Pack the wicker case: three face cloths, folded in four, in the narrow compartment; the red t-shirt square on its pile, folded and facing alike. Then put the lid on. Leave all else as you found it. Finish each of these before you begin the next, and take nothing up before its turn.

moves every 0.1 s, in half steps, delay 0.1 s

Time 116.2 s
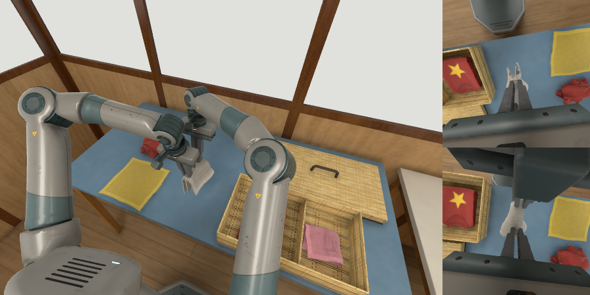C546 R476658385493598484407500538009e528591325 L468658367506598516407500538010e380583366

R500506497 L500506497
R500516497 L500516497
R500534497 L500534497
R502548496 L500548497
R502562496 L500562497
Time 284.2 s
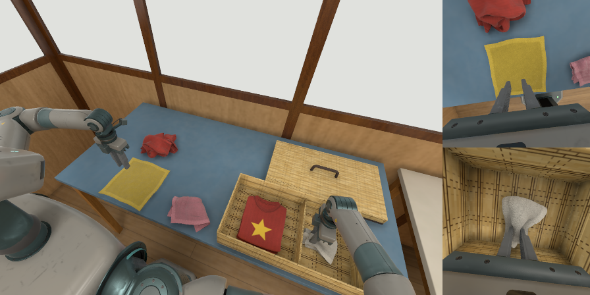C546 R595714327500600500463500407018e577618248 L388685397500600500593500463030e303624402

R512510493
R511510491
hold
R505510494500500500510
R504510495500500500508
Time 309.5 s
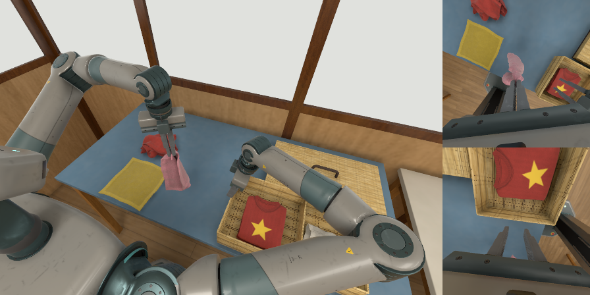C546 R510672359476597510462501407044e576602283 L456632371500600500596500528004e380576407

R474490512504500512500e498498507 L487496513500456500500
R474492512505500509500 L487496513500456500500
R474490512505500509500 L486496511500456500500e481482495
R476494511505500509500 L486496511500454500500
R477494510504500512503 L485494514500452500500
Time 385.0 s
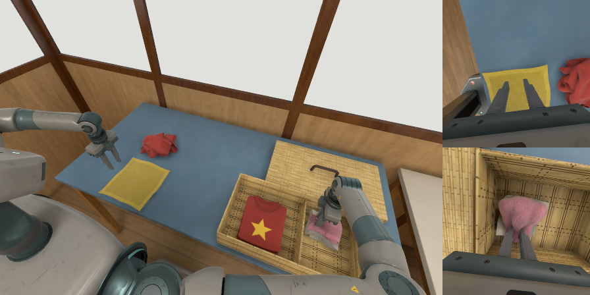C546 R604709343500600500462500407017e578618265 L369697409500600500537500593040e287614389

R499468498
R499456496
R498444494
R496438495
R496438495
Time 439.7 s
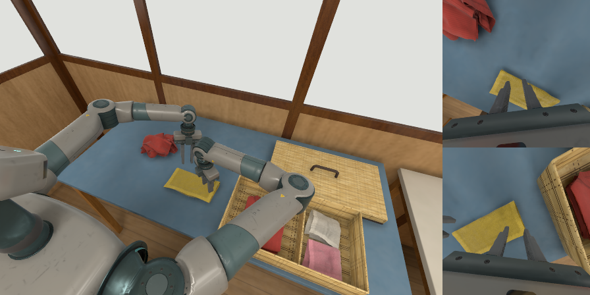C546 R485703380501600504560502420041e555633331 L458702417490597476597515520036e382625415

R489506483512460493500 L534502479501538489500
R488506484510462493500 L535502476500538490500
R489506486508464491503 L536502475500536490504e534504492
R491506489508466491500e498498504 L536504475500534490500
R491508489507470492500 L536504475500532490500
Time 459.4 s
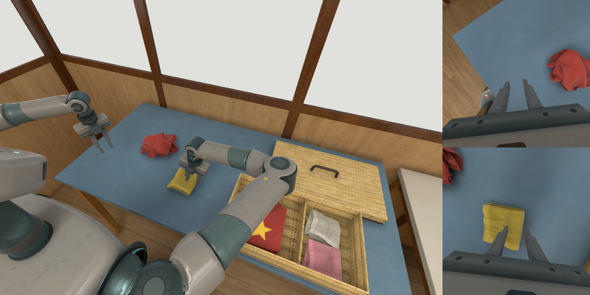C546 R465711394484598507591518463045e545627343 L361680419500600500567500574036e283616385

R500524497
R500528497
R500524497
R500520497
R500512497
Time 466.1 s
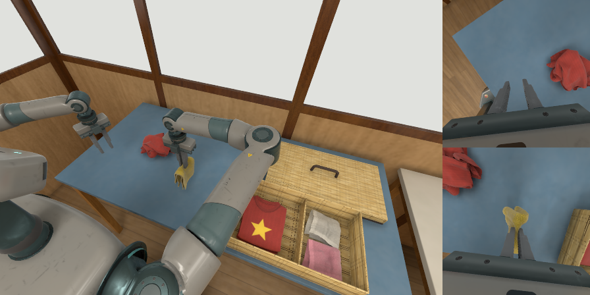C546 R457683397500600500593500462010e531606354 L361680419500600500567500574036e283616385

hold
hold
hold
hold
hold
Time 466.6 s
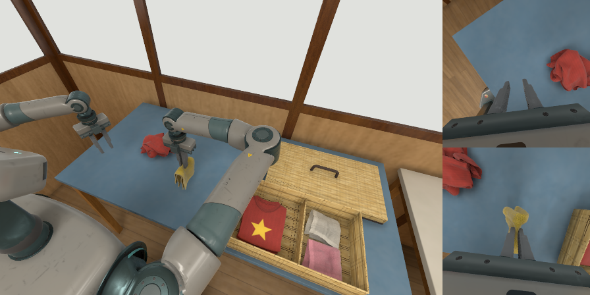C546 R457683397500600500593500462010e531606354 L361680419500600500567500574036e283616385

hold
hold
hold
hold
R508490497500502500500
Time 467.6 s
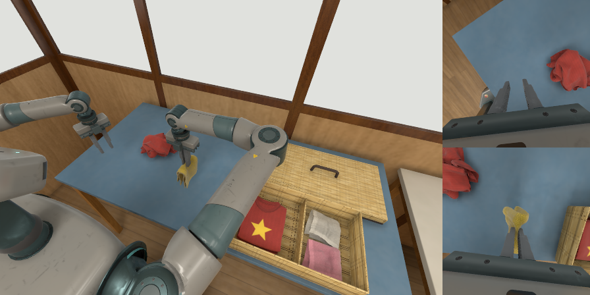C546 R463676395499600500589501455010e536602349 L361680419500600500567500574036e283616385

R571428471500528500500e548456448
R574430468500530500500e550454441
R580436466500532500500
R580446466499532498500
R581462468497532500500
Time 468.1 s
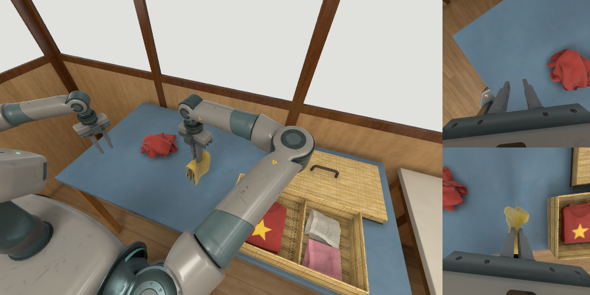C546 R479662389499600501578501437009e547593337 L361680419500600500567500574036e283616385

R581476468498530501500
R586488464500532500500
R592494462500532500500
R601496458500536500500e553502421
R608496457500538500500e554506416
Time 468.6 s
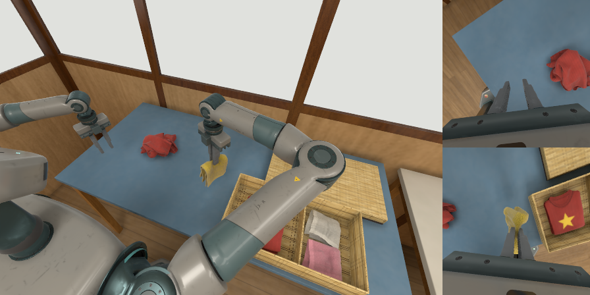C546 R497659382499600500561501421009e559593322 L361680419500600500567500574036e283616385

R616496454500540500500e553510409
R622498452499540498500e551516405
R625498449499542498500e549518399
R629496448499542498500e543518399
R631496447500544500500e539520397
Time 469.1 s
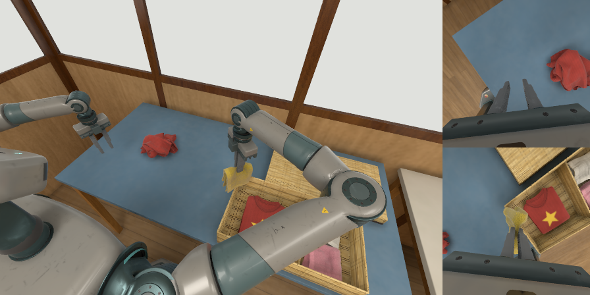C546 R520659373499600501539501408009e568595305 L361680419500600500567500574036e283616385

R634498445500544500500e533522402
R635498446499544498500e528524405
R635498446500542497500e521522413
R634498448500542497500e516522419
R629496448500542497500e513520425
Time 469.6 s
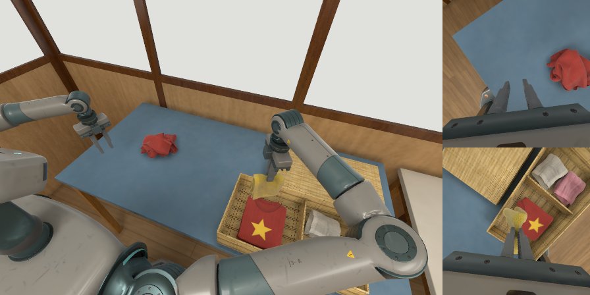C546 R552659361499600501505501400009e576601279 L361680419500600500567500574036e283616385

R627496448499540498500e508516435
R622496452499538498500
R616498454499536498500
R610498456499534498500
R602498459500532497500
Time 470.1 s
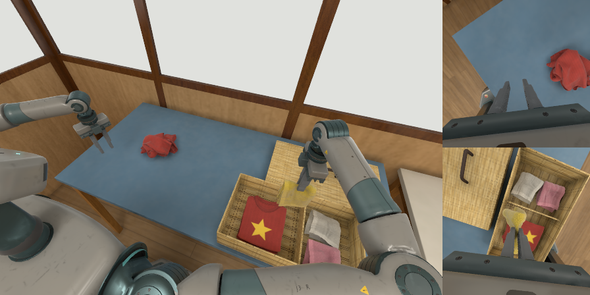C546 R575658352499600500480500402009e577604269 L361680419500600500567500574036e283616385

R595498462502528499500
R584498465502524499500
R575498470500520500500
R562500475499516498500
R553502480499514498500
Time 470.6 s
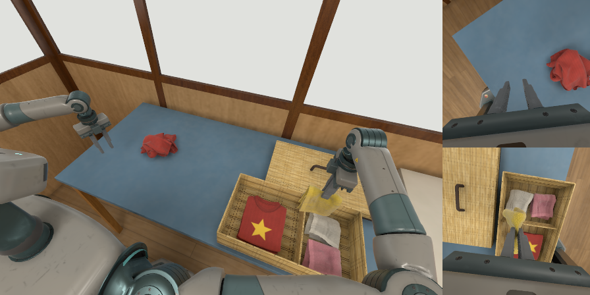C546 R594658345499600501463500407009e577607262 L361680419500600500567500574036e283616385

R545512483500512497500
R542524483500510497500
R539538482502508499500
R536548485500508500500e500506497
R535556486500508500500e500510497
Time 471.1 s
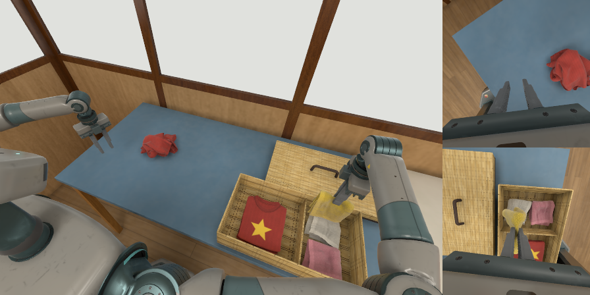C546 R605665341500600501455500410009e578609261 L361680419500600500567500574036e283616385

R531558488
R527556489502506499500
R523550490
R517538492502504499500
R511528494500504500500
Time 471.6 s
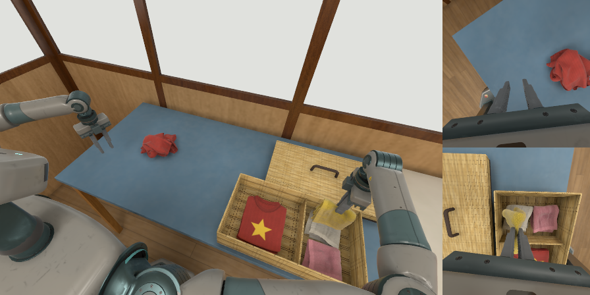C546 R611676339500600501452501412009e578612260 L361680419500600500567500574036e283616385

hold
hold
hold
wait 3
R494496499
hold
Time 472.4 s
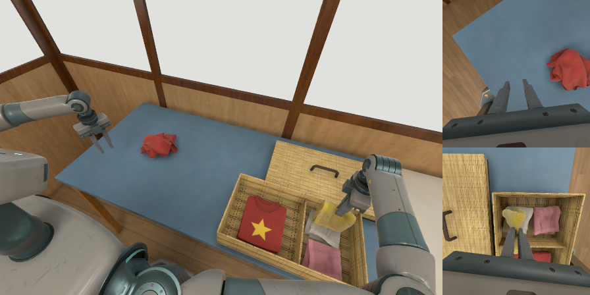C546 R611678339500600501452500412009e578612260 L361680419500600500567500574036e283616385

hold
hold
R499498498
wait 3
R498502501
R498506501
R500512503
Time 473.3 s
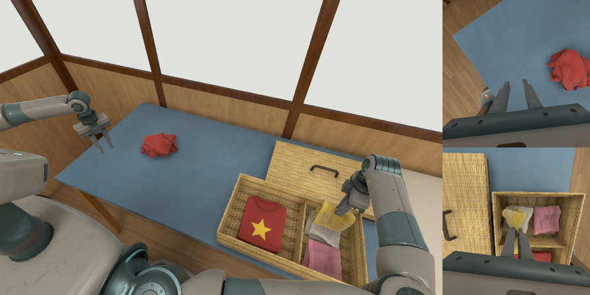C546 R611679339500600501452500412009e578612260 L361680419500600500567500574036e283616385

R500514500
R498514497
R495512491
R492510483
R490510477
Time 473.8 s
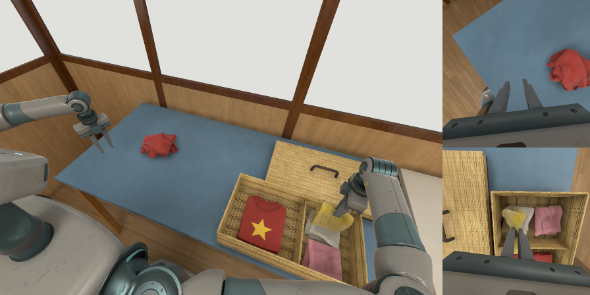C546 R611682339500600500452500412009e578614259 L361680419500600500567500574036e283616385

R488510474
R486510473
R488514471502500499500
R488516474503498498500
R489520473508496497500
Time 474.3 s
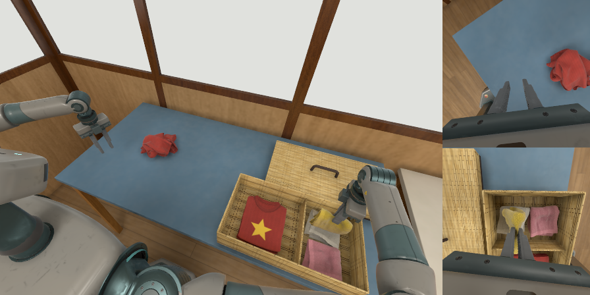C546 R609685333500600501452501412009e577615253 L361680419500600500567500574036e283616385

R489522473509496495500
R489524473512496496500
R488522474512498496500
R488522474512500496500
R489520476514500495500
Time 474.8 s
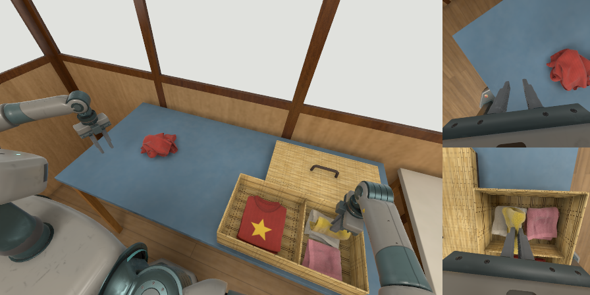C546 R607690328503600508455508411009e576618244 L361680419500600500567500574036e283616385

R489520476514500495500
R489520476516500495500
R489522476516498495500
R490524477517498492500
R491524479517494492500
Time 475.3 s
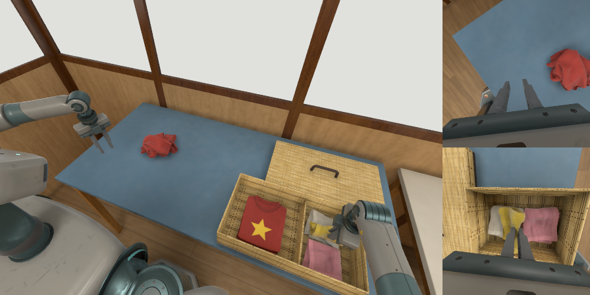C546 R605696323507598519456520413009e572621230 L361680419500600500567500574036e283616385

R490524480517494492500
R491524482515494493500
R492524483514494492500
R493522485512496493500
R493520488511498494500
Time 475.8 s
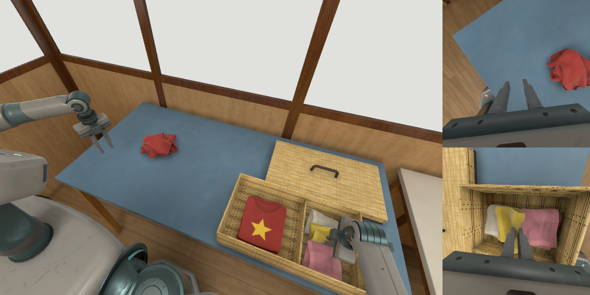C546 R603701319512595529461531413009e568623220 L361680419500600500567500574036e283616385

R494518489512500496500
R493516490510500497500
R495514491508500497500
R498508494
R498504497503500498500
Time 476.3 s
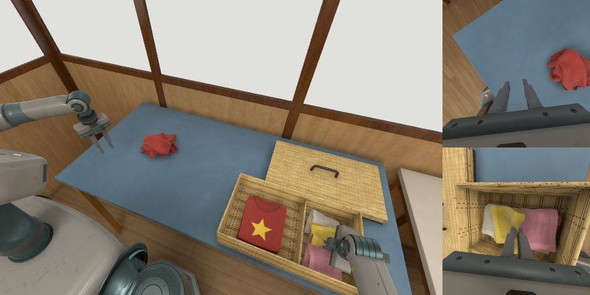C546 R602705317514593534462537415009e566624216 L361680419500600500567500574036e283616385

hold
hold
R499498498
hold
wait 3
R499500498500500500510
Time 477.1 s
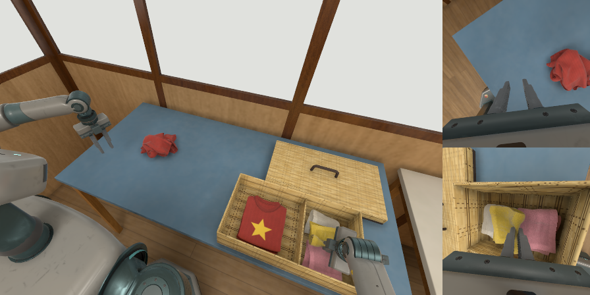C546 R602706317514593535462538416009e566624215 L361680419500600500567500574036e283616385

R499500498500500500514
hold
R498498497502500499509
R496496495e496506495
R495496491500500500508e496510495
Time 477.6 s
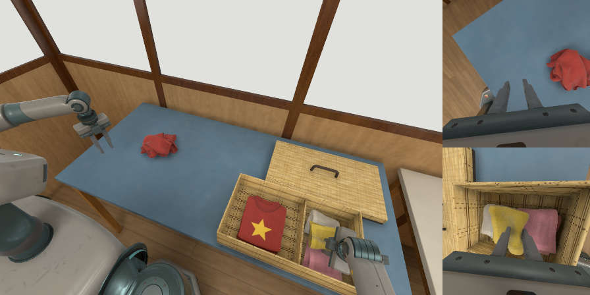C546 R602706317514592535462538416032e565624215 L361680419500600500567500574036e283616385

R495494491
R496492488
R495484486
R492474483498500501500
R491460482496500501500
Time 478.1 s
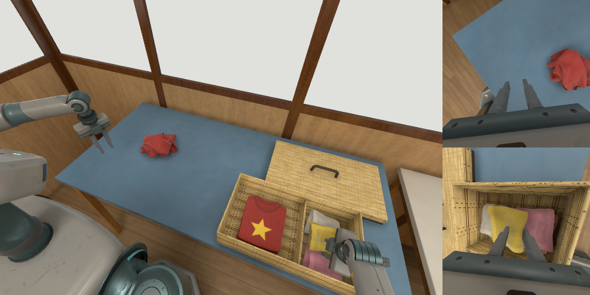C546 R602704315514593535462538416040e564625212 L361680419500600500567500574036e283616385

R490450480492500503500
R491446482492500503500
R492446486491500505500
R486450495490500503500
R478452507488500504500
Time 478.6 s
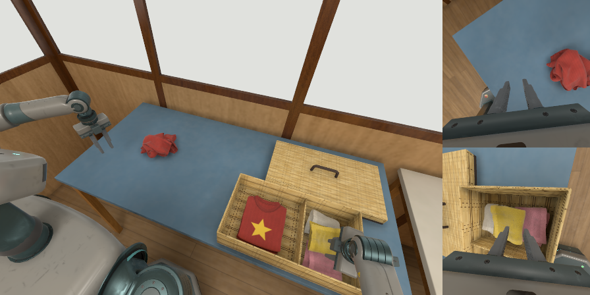C546 R600694312512595530461533414040e564625212 L361680419500600500567500574036e283616385

R459454522488500504500
R441452535486500505500
R421452545485500507500
R407452554483500508497
R396454562483500508500
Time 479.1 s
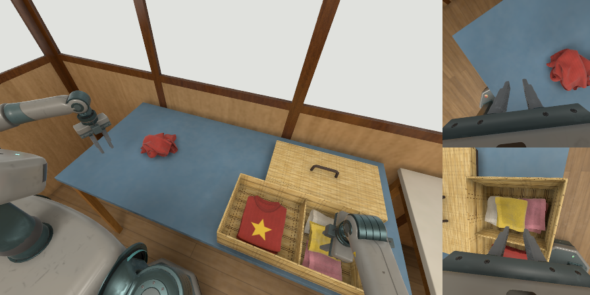C546 R589685318509597521460523411040e569622222 L361680419500600500567500574036e283616385

R389454565483498508500
R384456569485498507500
R384458566485500507500
R389460565485500507500e525464622
R394464562486500505500e520462618
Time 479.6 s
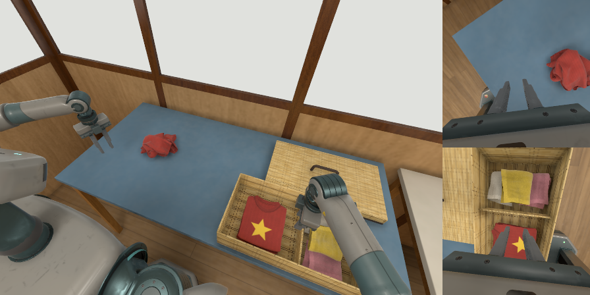C546 R568676331505599510460511409037e575618240 L361680419500600500567500574036e283616385

R406468555489500506500e511460610
R419474545491500505497
R440480534494500505500
R459486522495500504500
R477492513
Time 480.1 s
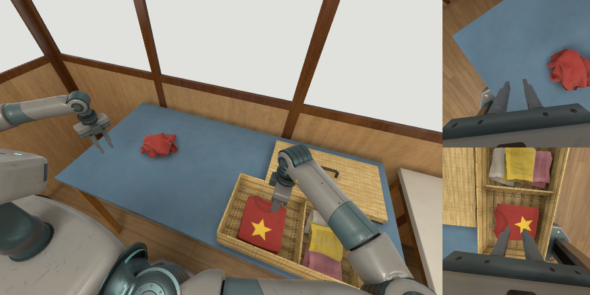C546 R548670343501600501459502409034e578610263 L361680419500600500567500574036e283616385

hold
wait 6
R500500497
hold
hold
B500504500
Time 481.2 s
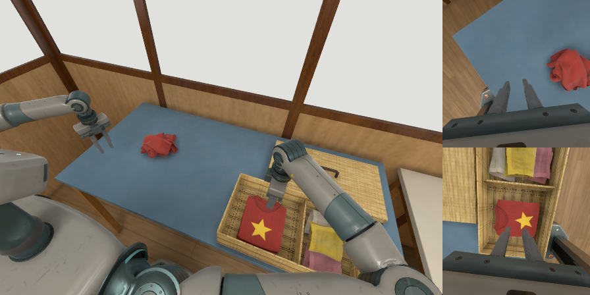C546 R547670344500600501459501409034e578609265 L361680419500600500567500574036e283616385

B500516500
B500533500
B500547500
B500552500
B500549500
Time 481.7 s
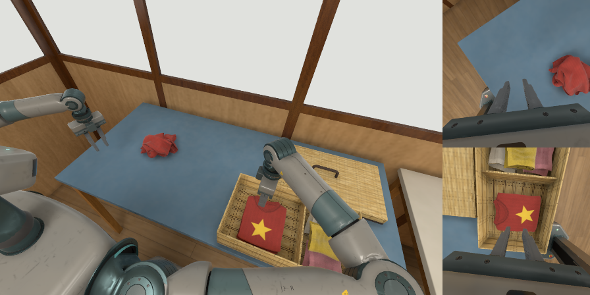C546 R533670349500600501459501409034e562609272 L348679424500600500567500574036e267617391

B499537500
B499520500
hold
hold
hold
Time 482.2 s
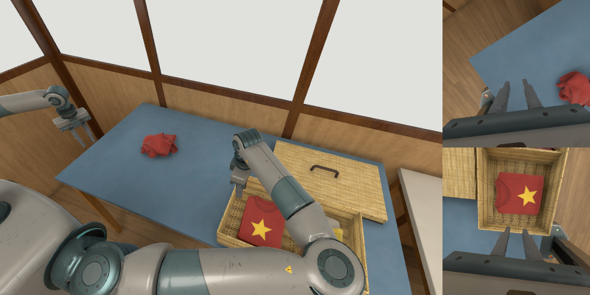C546 R521669354500600501459501409034e552610274 L335680429500600500567500574036e258616396

hold
hold
hold
hold
hold
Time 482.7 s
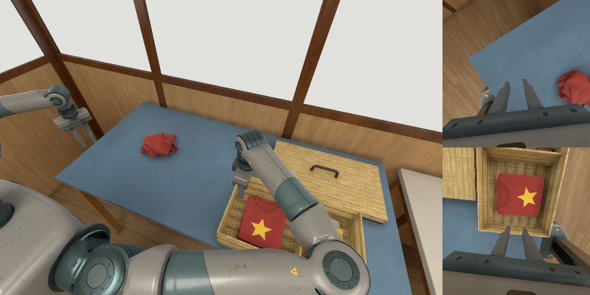C546 R521669354500600501459501409034e552609275 L335680429500600500567500574036e257616395

hold
hold
hold
R494498505 L502498499500498500500
R487500510501500502500 L506498498500496500500
